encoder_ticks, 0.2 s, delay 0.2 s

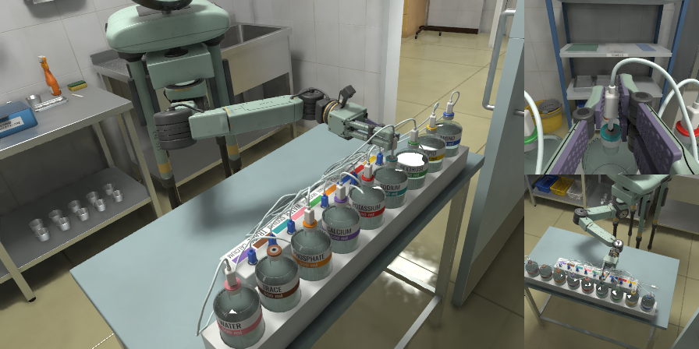R joints 18 105 -89 114 18 -74 -87, 794 377 239, 93 36 -9, 37 -93 1, 14. Torso joints 588. Base. Camera 1464 -99 666, -82 21 -53, 31 94 -12
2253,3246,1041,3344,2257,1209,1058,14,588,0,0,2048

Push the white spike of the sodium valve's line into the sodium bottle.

2251,3237,1029,3347,2247,1206,1063,0,588,0,0,2048
